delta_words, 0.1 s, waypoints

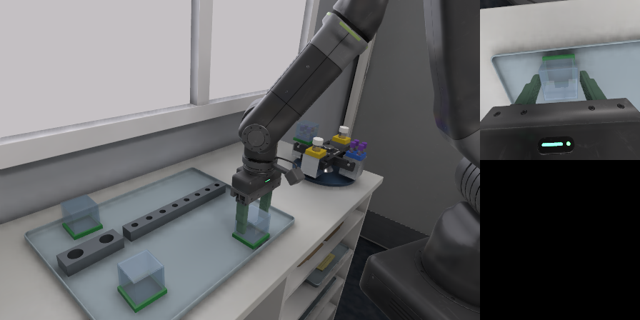R 60 393 550, 0 100 0, -65 0 -76, 66. Base. Camera 1264, 3 42 91, 100 -8 0

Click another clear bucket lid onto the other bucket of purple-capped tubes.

R down 2 away 1 tipnear 1 B500500500
